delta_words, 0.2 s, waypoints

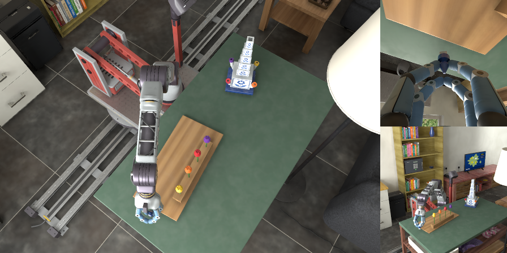R -179 1255 186, -5 91 -42, 100 1 -10, 11, tips 18 -12 146, 18 15 147, -18 6 145, -18 -6 145. Base. Camera 2158, -2 91 41, 100 2 0

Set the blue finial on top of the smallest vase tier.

R right 12 up 42 away 22 ccw 3 close 11t500509496i500486494m500489495r500511495
